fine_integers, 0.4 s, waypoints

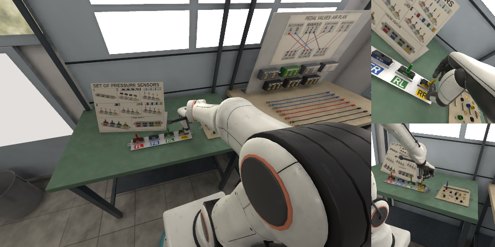R 550 -22 918, 8 0 -100, 100 -6 8, 8, tips 24 45 154, 25 88 157, 9 61 105, -14 57 94, -30 55 84. Base. Camera 19 132 1492, 68 -21 -70, -30 -95 0
54998,-2159,91784,22451,21178,817,817,2401,4548,15431,2472,8848,15685,886,6142,10513,-1416,5729,9406,-3027,5545,8396,0,0,0

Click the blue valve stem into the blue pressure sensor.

57698,-6735,95849,22550,21266,553,764,2409,4556,15430,2431,8787,15665,861,6145,10548,-1422,5742,9409,-2973,5539,8395,5,11,4
